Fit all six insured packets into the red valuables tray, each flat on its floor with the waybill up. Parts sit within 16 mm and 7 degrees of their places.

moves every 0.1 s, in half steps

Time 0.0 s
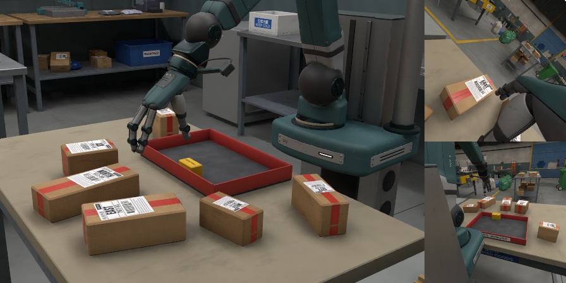C518 R477583500500600500423500436096t515488623i521606624m504606625e556488571

hold
R498502495501494504500
R496508488503486510500
R493514478506476517500
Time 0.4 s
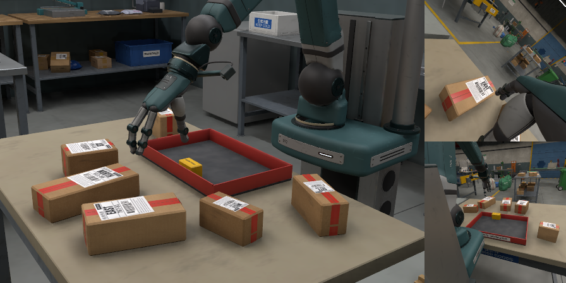C518 R476584499495600502428497431096t515488623i521606624m504606625e556488570

R491518471510466525500
R490522464512460532500
R488526457513454539500
R487532453516450544500
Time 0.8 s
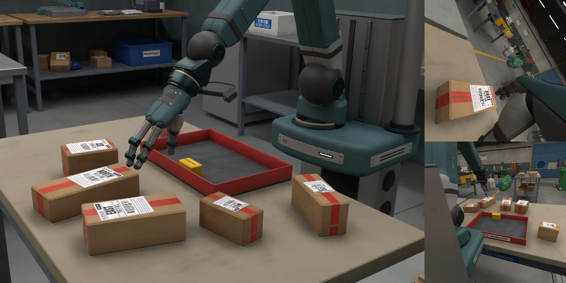C518 R473589491469595505455490411096t515488623i521606624m504606625e552490566

R486534450517452547500
R486534450517454547500
R487532453516456549500
R490530458515462546500
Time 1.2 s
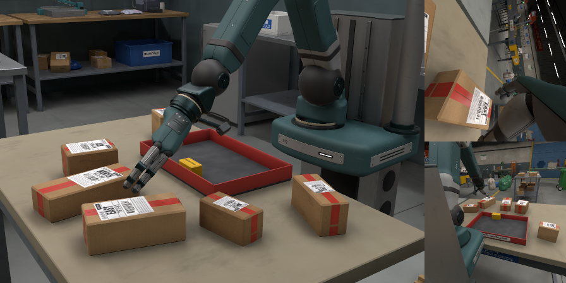C518 R468595481437578501490492401096t515488623i521606624m504606625e547494557

R490526464513468539500
R491522471512476532500
R495516479508484524500
R498508489503490514500
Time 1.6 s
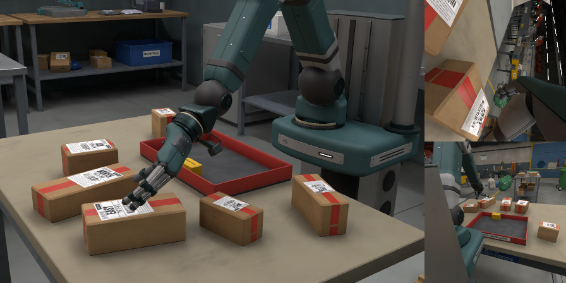C518 R466599475423563495507500400096t515488623i521606624m504606625e543498551

hold
hold
R500500500500500500500
R500502500
Re495496496
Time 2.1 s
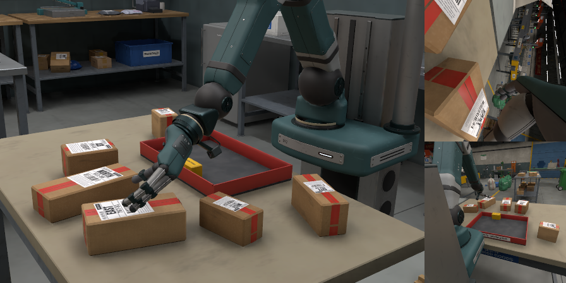C518 R466599475422562494507500400096t515488623i521606624m504606625e542498550

Re494492493
Re491488490
Re488486487
R500502500e485484484
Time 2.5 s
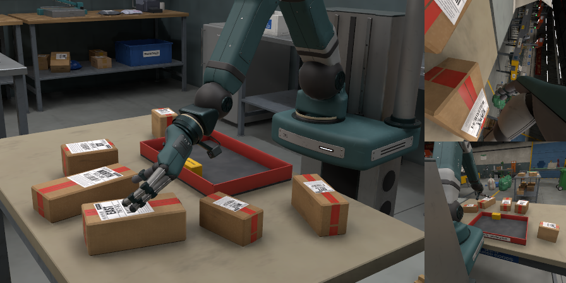C518 R466599475422562494507500400096t515488623i521606624m504606625e540496549

Re483482481
Re482480480
Re480480478
Re480480478
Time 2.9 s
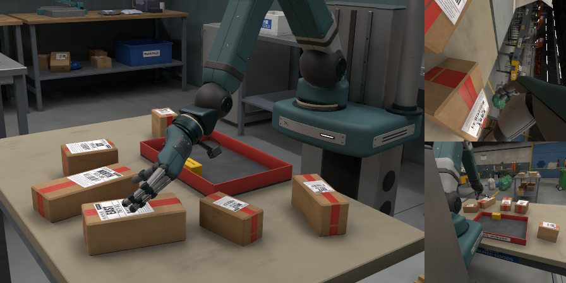C518 R466599475422562494507500400096t515488623i521606624m504606625e537492544

Re480482478
Re482482480
R500500500e482484480
Re483484481
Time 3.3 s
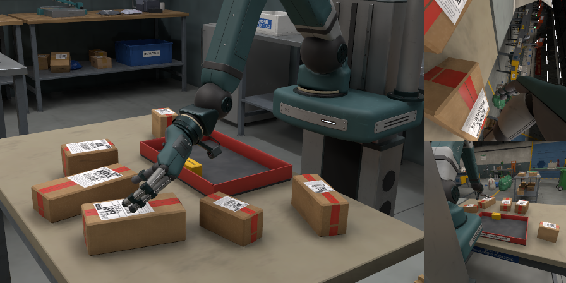C518 R466599475422562494507500400096t515488623i521606624m504606625e533488540

Re485486484
R500498500e488488487
Re491490490
hold
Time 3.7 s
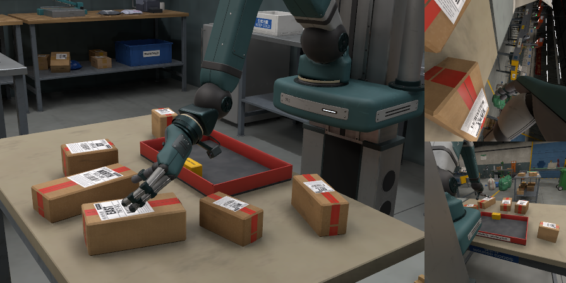C518 R466599475422562494507500400096t515488623i521606624m504606625e530485537

Re497496497
hold
hold
hold
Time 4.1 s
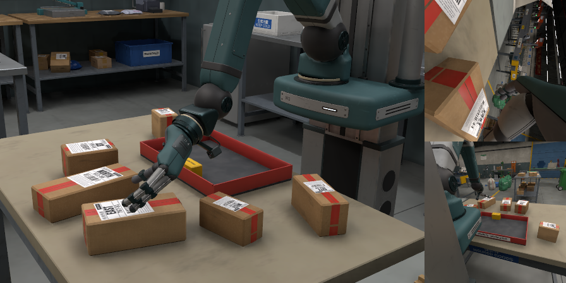C518 R466599475422562494507500400096t515488623i521606624m504606625e530485536

R500514500
R500532500
R501542498
R501542498
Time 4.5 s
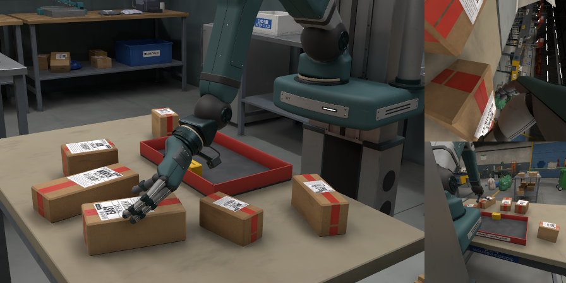C518 R466606474422562494507500400096t515488623i521606624m504606625e527489534

R502538501
R501530503
R500520500
Rt507501501
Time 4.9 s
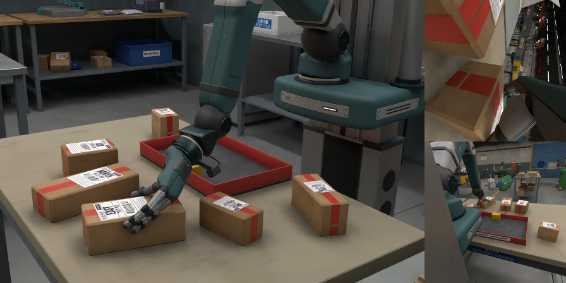C518 R466610475422562495507501400096t508485621i521606624m504606625e525493532

Rt510503502
Rt511505503
Rt510504502m500495500
R501506498t507511504i500496501m500497500
Rt506519506i500491503m500496501
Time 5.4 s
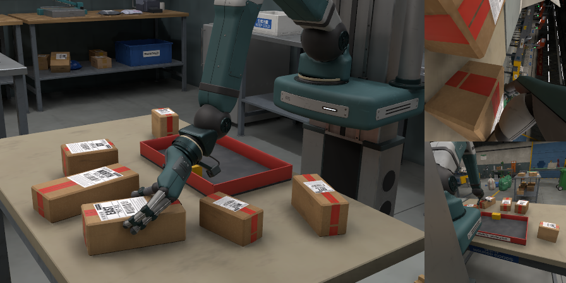C518 R466610475422562495508501400096t508483620i521605624m504603625e525493532

Rt506525507i500488503m500496501
R499508496497502497500t507522506i500492502m500495501
R499506496498506489500t507518505m500494501
R498504495498512476500t508514504i500495501
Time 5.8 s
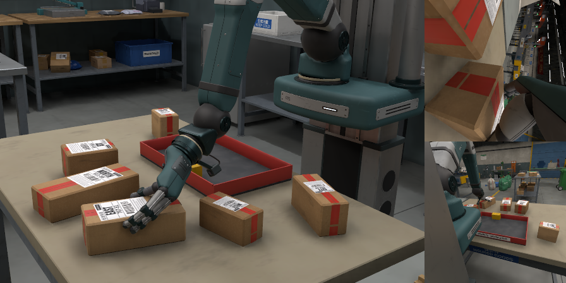C518 R466610475424565496506501400096t507491623i521601626m504603626e526492532

R494502493499520463500t508510503i499497501m500498500
R493500495497528456500t509507503i499498501m500498500
R490498498494536453500t508505502i499498500
R492496499491540454500t507504502m501496501
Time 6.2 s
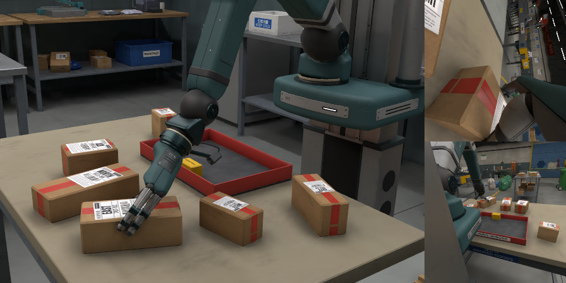C518 R466611474446584507488500401096t509489623i522605625m504604625e526490534

R492496497488542457500t506507503i498494502
R492496497487544461500t504511503m500499500
R494498500486540467500t503514504i499495501
R494498500489532477500t502518504i499492502m500497500
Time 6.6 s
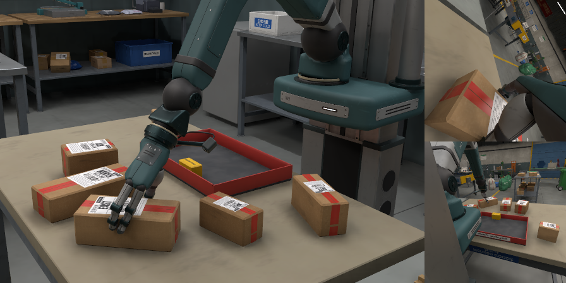C518 R465610474475596511459500409096t512491624i521603625m504603626e525490535

R496498499493518489500t501512503i500492502
R498500499497506497500t500507502i500496502
Rt500504501i500497501m501497501
Rt501503501i499498501m501498501
Rt501504501m501499500
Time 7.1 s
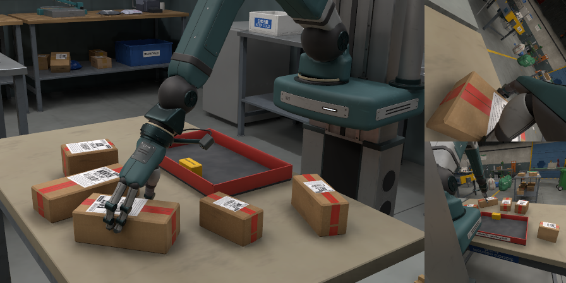C518 R465610474481598511452500412096t511491624i522603625m505603626e525490536

R502500501t500501500i500499500m500500499
Rt500501500i500501500m499500500
R500498500502492507500t500499500m499500500
R497498501503484514500
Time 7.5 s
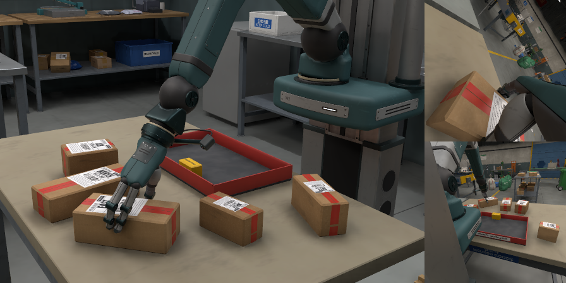C518 R465610474478597511456500410096t511491623i522605625m504603626e525490536

R496496501507476522500i500499500
R494496500508472524500m500499500
R494496500508474524500t500501500
R495496502508480520500t502500500
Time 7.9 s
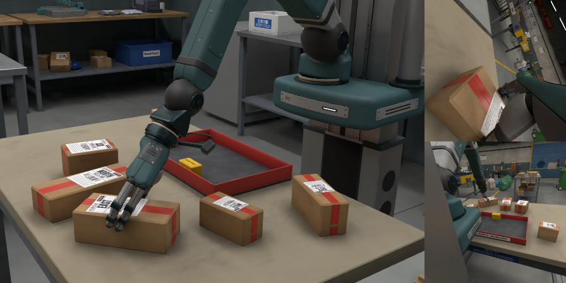C518 R463609474460591510473499404096t511491623i522603625m504603626e525489536

R497496501504488512500t503500500m500500499
Rt504499500i499500500
hold
Rm500501500
Rt501508501i500493501m500494501
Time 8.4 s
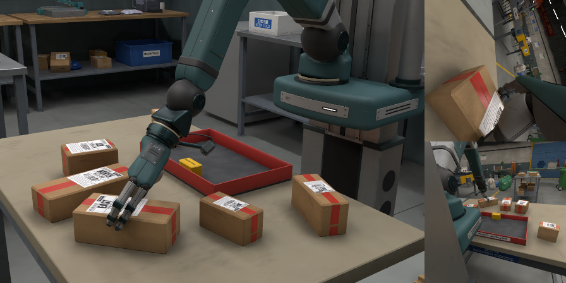C518 R463609474457590510476499403096t515490624i521603625m504603625e525489536

hold
R500498500i500493500m500495500
Rt500500501i500501500m500496500
R500500500t500502500i500499500m500501499
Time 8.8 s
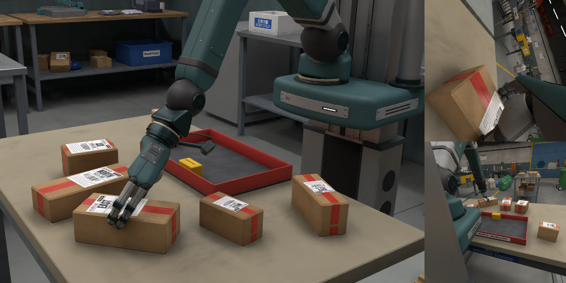C518 R463609474457590510476499403089t515494624i521598625m504597625e525489536

Rt500511501i500494501m500498500
Rt501522501i500487501m500495500
Rt501528501i500483502m500491501
Rm500491500
R500498500t500526500i499483501m500491500
R498494499
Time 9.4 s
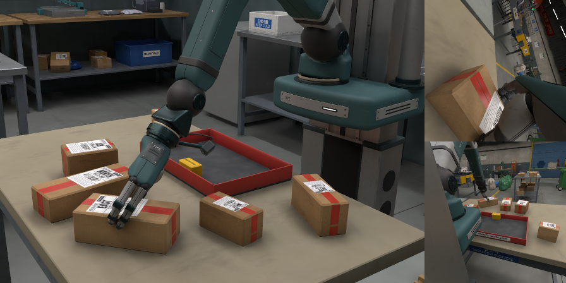C518 R463609474457590510476499403083t515498625i521596626m504596626e525489536

R500478500
R500456500
R502430501
R509412499
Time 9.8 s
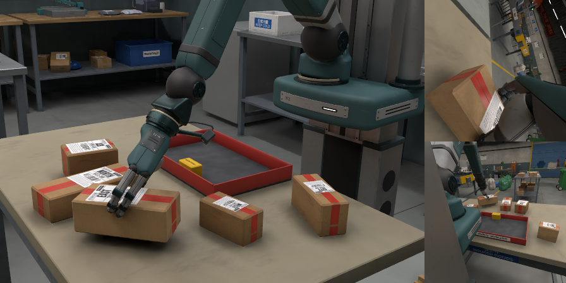C518 R463601474457590510476499403082t516498625i521596625m504596626e528484539

R536418490500494500500
R567438480500488500500
R589462471500484500500
R600478466500480500500
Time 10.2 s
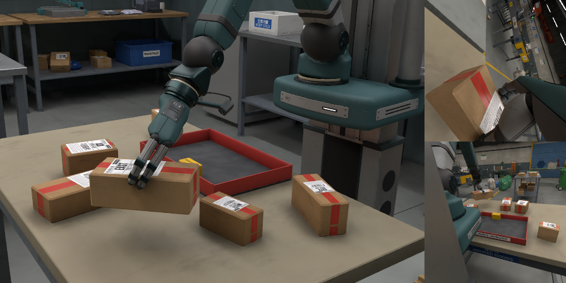C518 R475587470456589506484499401082t515499625i521596625m504596625e538475543

R604486466502480501500
R603488467503480499500
R596490469501480498500
R584492473500482500500
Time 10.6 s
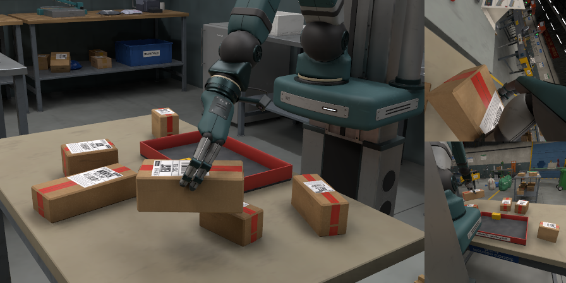C518 R496585464455589500499500400082t515499625i521596625m504596626e547471543

R566494477500486500500
R549494484500490500500
R527496491
hold
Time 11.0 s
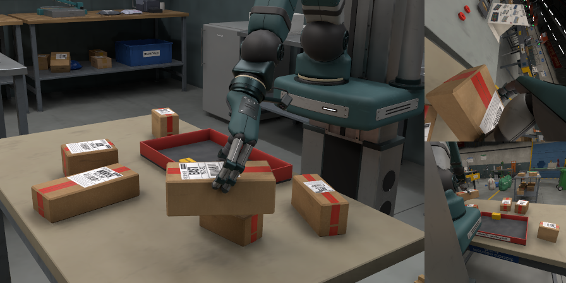C518 R506584460455589497506500400082t515499625i521596625m504596626e551470543

R503498499
hold
hold
B500500495
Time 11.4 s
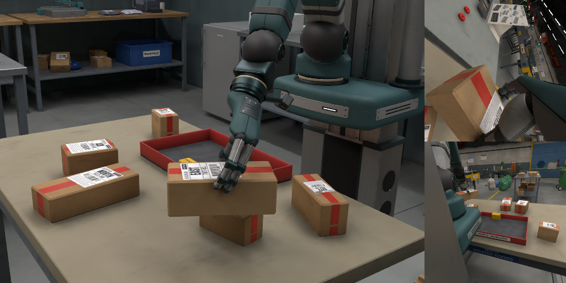C518 R506584460455589497506500400082t515499625i521596625m504596625e551470543

B500500487
B500500476
R499498502 B500500466
R499498502 B500500457
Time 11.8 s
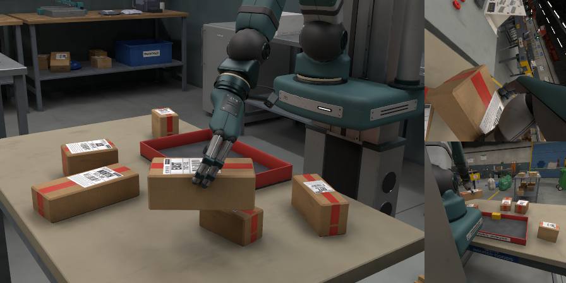C518 R496584467455589500499500400082t515499625i521596625m504596626e548470545

R497498501 B500500449
B500500442
R499498502 B500500435
B500500429
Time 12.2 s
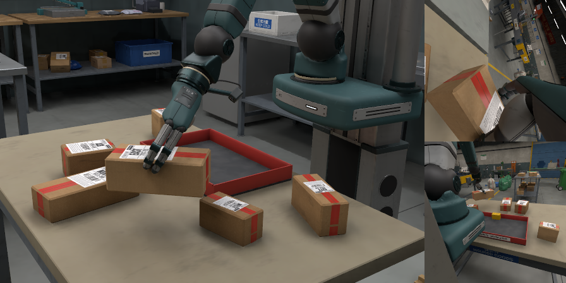C518 R475584484456589508481500402082t515499625i521596625m504596625e541470552

B500500424
R499498502 B500500420
B500500418
B500500417
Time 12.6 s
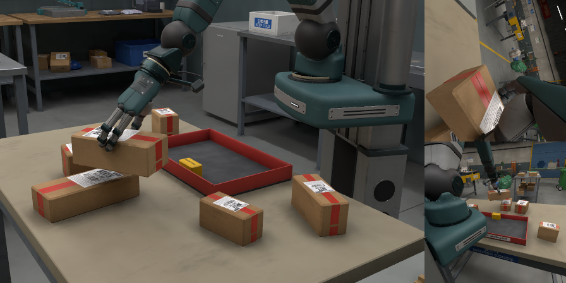C518 R452584513459589519458500409082t515499625i521596625m504596625e532470563

B500500417
B500500418
B500500420
B500500424
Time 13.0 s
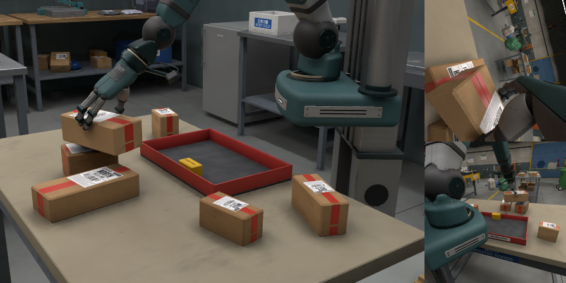C518 R437584546465589528438500422082t515499625i521596625m504596626e526470576

B500500428
Rt499525500i500483501 B500500434
B500500440
B500500448
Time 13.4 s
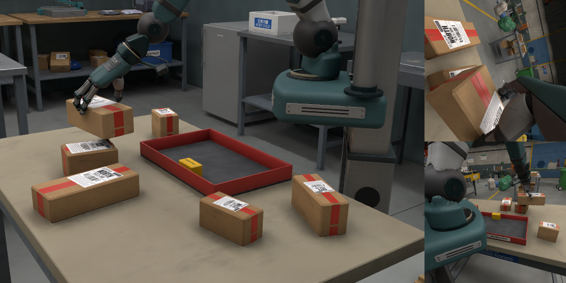C518 R431584575471589534424500435082t515498625i521595625m504596625e524470587

B500500456
R501496498 B500500466
B500500475
B500500485
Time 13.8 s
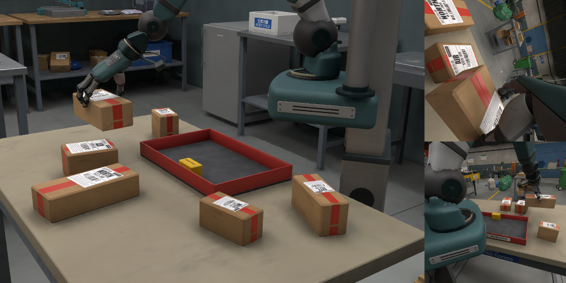C518 R429584589474589536419500442082t515498625i521595625m504596625e524470594

R501498498 B499500494
B491500499
B478500501
B464500501
